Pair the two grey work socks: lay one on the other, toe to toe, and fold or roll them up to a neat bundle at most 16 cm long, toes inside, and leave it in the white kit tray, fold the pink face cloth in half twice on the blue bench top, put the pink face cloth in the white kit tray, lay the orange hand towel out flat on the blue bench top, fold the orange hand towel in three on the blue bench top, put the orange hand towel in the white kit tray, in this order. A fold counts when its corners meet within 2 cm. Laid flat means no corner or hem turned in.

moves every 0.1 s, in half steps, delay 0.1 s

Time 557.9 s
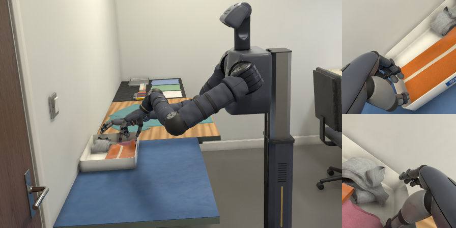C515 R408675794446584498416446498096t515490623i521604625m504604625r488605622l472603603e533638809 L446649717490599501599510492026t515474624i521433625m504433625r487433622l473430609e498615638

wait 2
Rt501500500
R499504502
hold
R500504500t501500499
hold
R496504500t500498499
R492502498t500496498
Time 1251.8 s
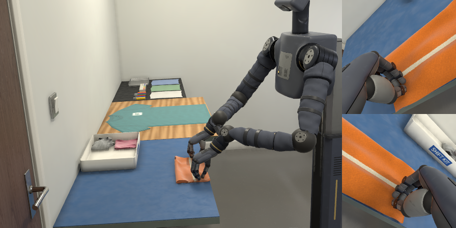C515 R522683717493600500400493498000t515541624i521556625m504556626r488556622l472559609e585632791 L523683664493600499600507502000t515460624i521444625m504444626r487443621l472442610e618633620

R518510501 L517508498t500505501
R517510503t500494501 L517510498t500505501
R518510501 L517508498
R515510502t500494501m500500499 L514508499t500506502
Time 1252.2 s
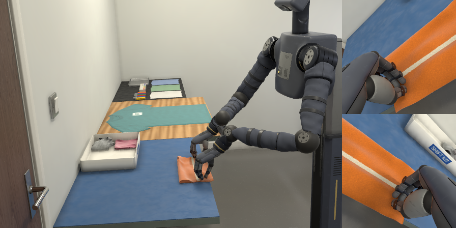C515 R525683717492600500400492498001t515540624i521556625m504556626r488556622l472559609e587632792 L526683664493600499600507502001t515461624i521444625m504445626r487443621l472442610e621634619

Lm500499500
Rt500494502
hold
Rt500499500i500499499r500495500l500494500
Rt501505498i500496499m500498500r500494500 Lt500506501
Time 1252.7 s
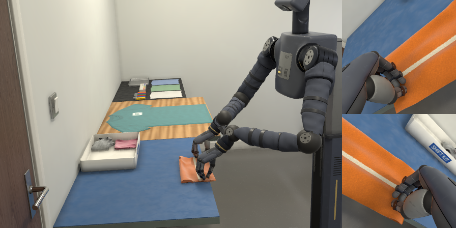C515 R526683717493600500400493498001t515539624i521556625m504556625r488556622l472559609e587632792 L527683664493600499600507502002t515461624i521444625m504444625r487443621l472442610e621634618

R501500503t501507498i500495499 L503500499501500498500
R501484503t501507498i500496499m500497499l501498500 L503486499
R499470502t501507498i500496499 L500472500t500505501
R500464500500498500500t500504499i499497499r500499500l500499500 L500464500500498500500t500499500
